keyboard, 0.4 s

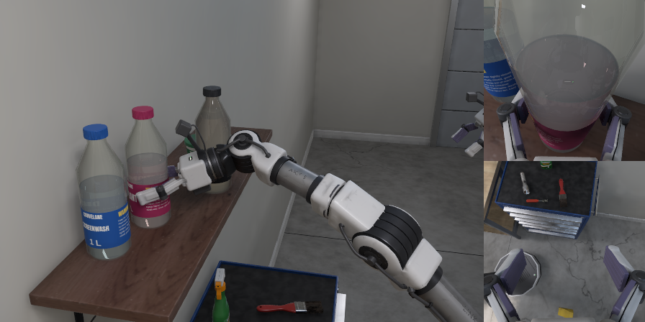R 634 511 1348, -64 77 5, 4 -3 100, 96. L -197 424 891, -94 31 -12, -13 0 99, 73. Camera 2068, 0 38 93, 100 0 0

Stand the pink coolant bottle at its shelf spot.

R> a1 L> d4 r14 w1 x6
